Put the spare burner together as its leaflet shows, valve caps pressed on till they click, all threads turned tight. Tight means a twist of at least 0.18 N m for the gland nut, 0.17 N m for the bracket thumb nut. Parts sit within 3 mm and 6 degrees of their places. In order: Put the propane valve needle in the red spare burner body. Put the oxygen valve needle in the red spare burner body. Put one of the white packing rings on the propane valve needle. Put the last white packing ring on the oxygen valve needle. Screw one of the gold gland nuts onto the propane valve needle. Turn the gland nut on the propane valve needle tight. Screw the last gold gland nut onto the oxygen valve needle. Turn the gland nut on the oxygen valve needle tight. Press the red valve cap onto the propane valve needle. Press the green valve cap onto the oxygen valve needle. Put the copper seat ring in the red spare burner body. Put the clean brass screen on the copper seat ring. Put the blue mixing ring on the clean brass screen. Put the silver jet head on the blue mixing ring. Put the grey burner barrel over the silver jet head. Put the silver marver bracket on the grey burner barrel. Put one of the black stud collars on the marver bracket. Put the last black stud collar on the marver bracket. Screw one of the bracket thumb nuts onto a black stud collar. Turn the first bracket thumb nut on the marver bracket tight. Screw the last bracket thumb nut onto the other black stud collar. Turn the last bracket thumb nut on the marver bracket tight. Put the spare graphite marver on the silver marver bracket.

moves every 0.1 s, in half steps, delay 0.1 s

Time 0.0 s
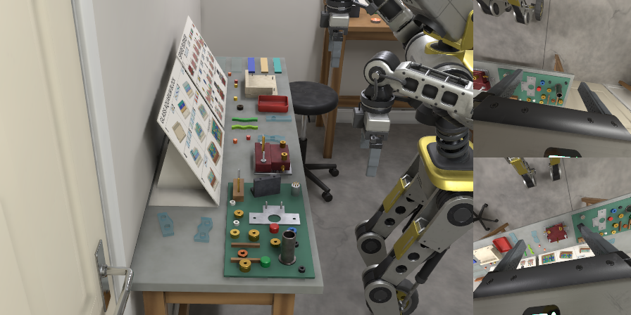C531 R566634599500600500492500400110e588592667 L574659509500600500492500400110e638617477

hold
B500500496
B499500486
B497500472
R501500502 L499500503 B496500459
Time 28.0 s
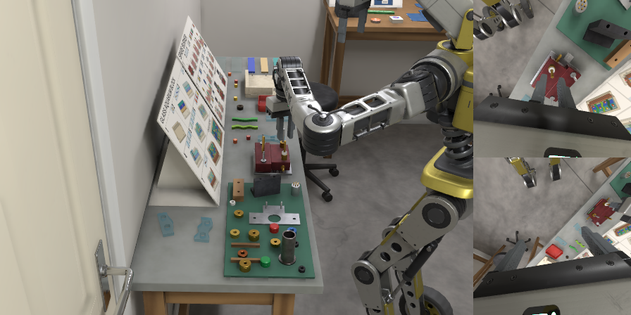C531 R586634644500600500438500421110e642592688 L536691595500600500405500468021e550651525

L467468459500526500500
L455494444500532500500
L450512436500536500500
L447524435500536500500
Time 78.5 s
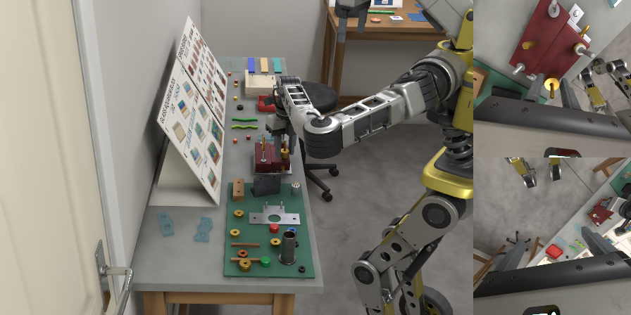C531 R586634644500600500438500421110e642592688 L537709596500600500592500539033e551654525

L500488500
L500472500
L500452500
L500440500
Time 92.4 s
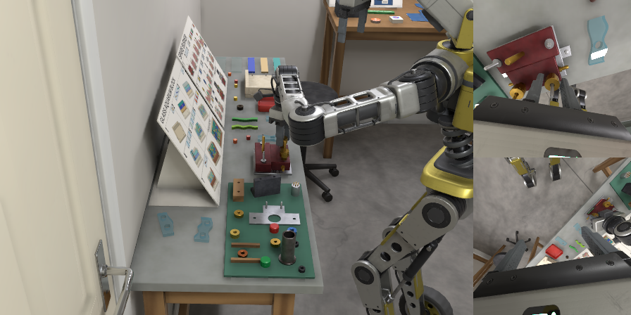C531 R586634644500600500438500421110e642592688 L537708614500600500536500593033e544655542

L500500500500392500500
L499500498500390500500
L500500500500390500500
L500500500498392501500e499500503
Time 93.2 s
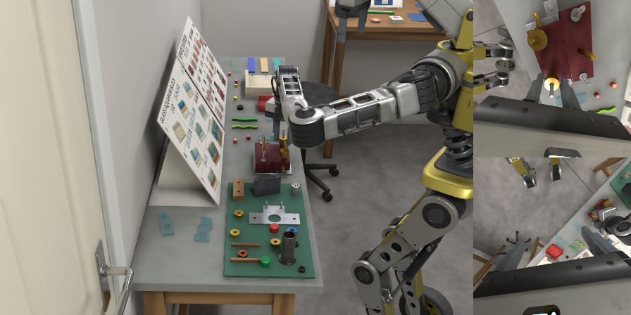C531 R586634644500600500438500421110e642592688 L537708614500600500405500531033e544657542

L500500500500392500500
L500500500500392500500e500500500
L500500500500392500500
L500500500500390500500
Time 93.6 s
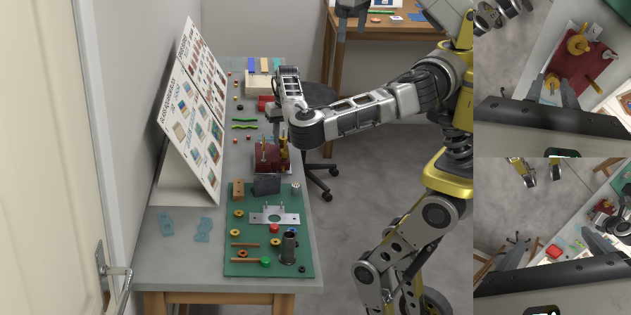C531 R586634644500600500438500421110e642592688 L537708614500600500417500444033e544658542

L500500500500390500500
L500500500500392500500
L500500500500392500500
L500500500500392500500e501504497
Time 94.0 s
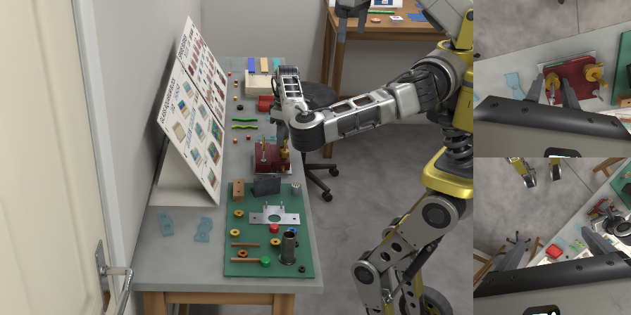C531 R586634644500600500438500421110e642592688 L537708614500600500473500404033e544660542

L500500500500392500500
L500498500500390500500
L500500500500390500500
L500500500500392500500e501502497
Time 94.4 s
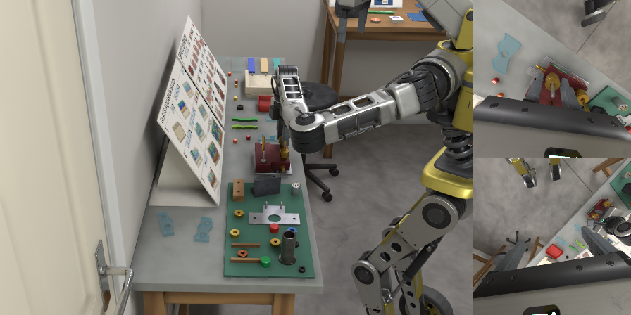C531 R586634644500600500438500421110e642592688 L537708614500600500551500414033e545661542

L500500500500392500500
L500498500500398500500
L500500500500436500500
L500502500500476500500
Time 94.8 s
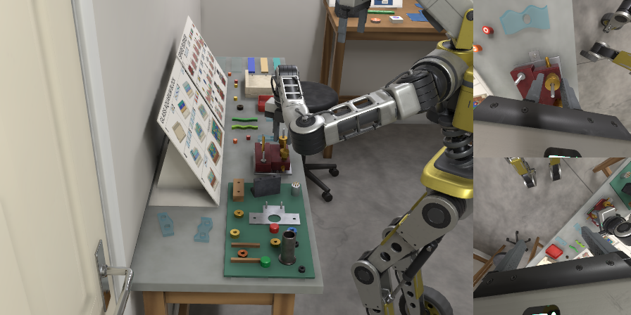C531 R586634644500600500438500421110e642592688 L537708614500600500594500465033e545662542

hold
L500500500500500500467
hold
hold
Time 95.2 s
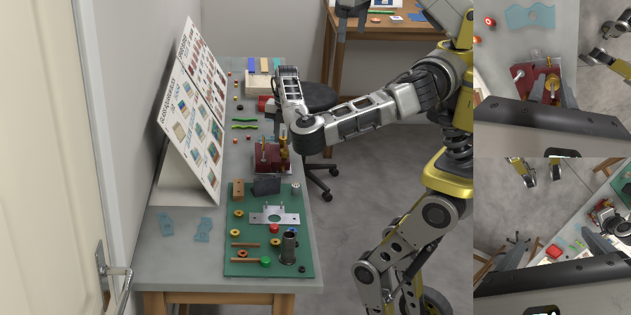C531 R586634644500600500438500421110e642592688 L537708613500600500594500467025e545662542

hold
L500498500501508502500
L500500500501546502500
L500500500500586500500
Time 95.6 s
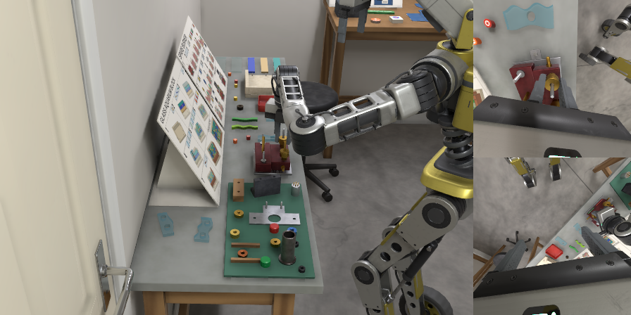C531 R586634644500600500438500421110e642592688 L537708613500600500589500454025e545662542

L498500501500604500500
L498500501500608500500
L498500501500610500500e497486497
L498500501500610500500
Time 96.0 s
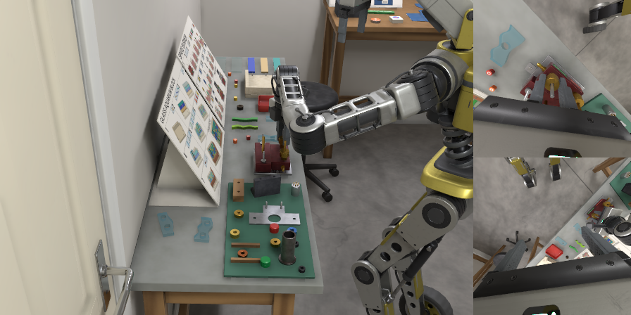C531 R586634644500600500438500421110e642592688 L537708613500600500529500404025e545660542

L498500501500608500500
L498500501500608500500
L498500501500608500500
L499500503500610500500
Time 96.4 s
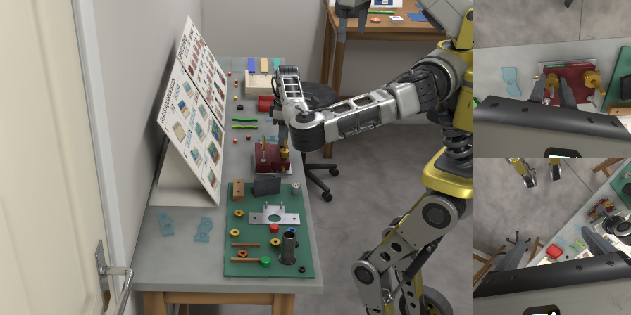C531 R586634644500600500438500421110e642592688 L537708613500600500452500413025e544659542

L499500503500610500500
L499500503502608499500
L499500503502608499500e497488499
L499500503500610500500
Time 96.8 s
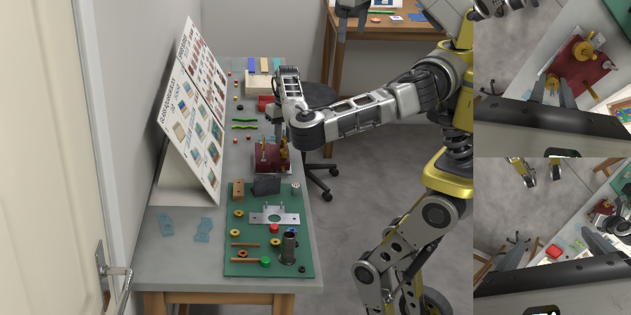C531 R586634644500600500438500421110e642592688 L537708613500600500401500485025e544657542

L499500503500610500500
L499500503500608500500
L499500503500608500500
L501500502500610500500
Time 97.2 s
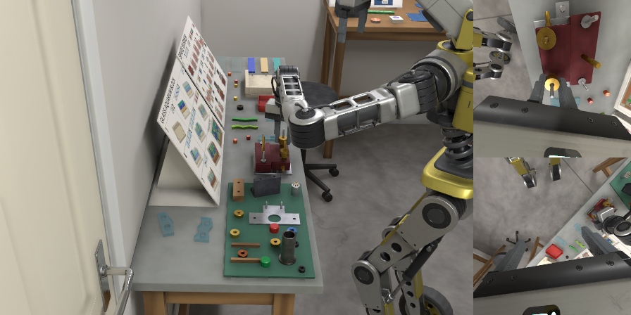C531 R586634644500600500438500421110e642592688 L537708613499600500421500561025e544657542

L501500502500610500500
L501500502500608500500e498490501
L501500502500608500500
L501500502500610500500
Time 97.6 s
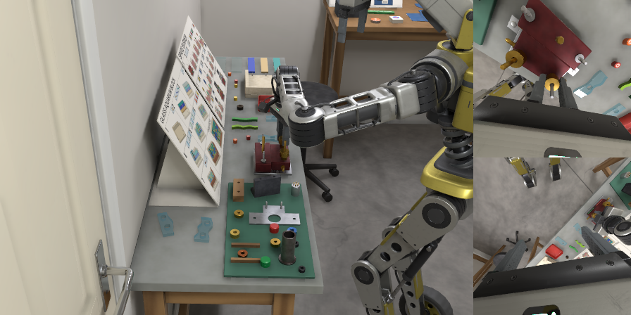C531 R586634644500600500438500421110e642592688 L537708613499600500489500599025e544655542

L501500502500610500500
L501500502500608500500
L501500502500608500500
L500500500500610500500
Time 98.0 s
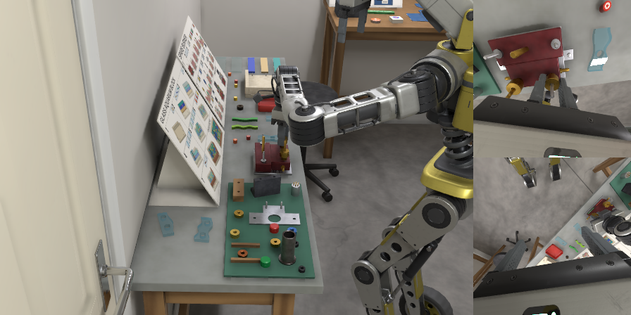C531 R586634644500600500438500421110e642592688 L537708613500600500564500577025e544655542

L500500500500610500500e498490501
L500500500500602500500
L500498500500564500500
hold
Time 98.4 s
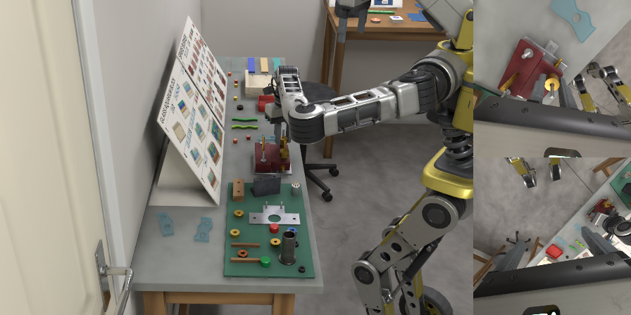C531 R586634644500600500438500421110e642592688 L537708613500600500596500529025e543653541

L500498500500504500500
hold
hold
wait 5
L500496500500500500510
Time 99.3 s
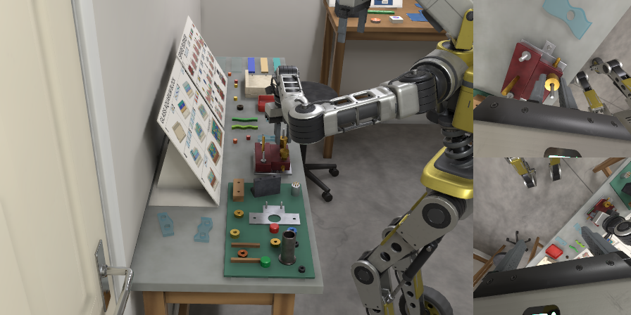C531 R586634644500600500438500421110e642592688 L537708613500600500596500528025e543653541

L500496500500500500508
L500498500
hold
L500502500500476500500
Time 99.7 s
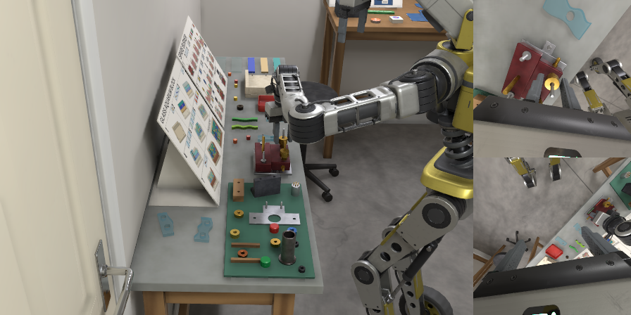C531 R586634644500600500438500421110e642592688 L537708614500600500596500528033e543653541

L500502500500432500500
L500500500500402500500
L500500500500392500500
L500500500500392500500
